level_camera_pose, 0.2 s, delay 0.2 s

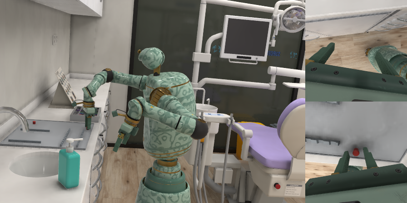R -340 571 1947, 1 100 1, -42 0 91, 38. L -107 519 1501, -33 94 9, 26 0 97, 110. Base. Camera 600, 2 19 98, 100 -9 0
R415643737501600501458500591038 L473630625467594509526500597110 B500500500

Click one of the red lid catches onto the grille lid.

R415643737501600501458500591000
